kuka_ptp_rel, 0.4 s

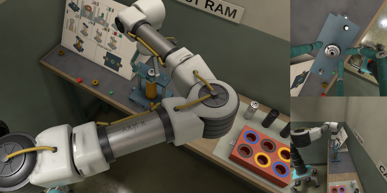R joints 101 61 -102 114 93 -87 -111, 530 -316 165, -1 -1 -100, -96 28 0, 44, tips 0 -45 199, 15 14 197, -15 14 197. Torso joints 425. Base. Camera -74 -487 938, 54 17 -82, 29 -96 0

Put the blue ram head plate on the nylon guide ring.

PTP_REL {A1 -0.97, A2 -0.13, A3 -0.28, A4 -0.17, A5 -0.84, A6 0.85, A7 0.02}
GRIP(29.2)
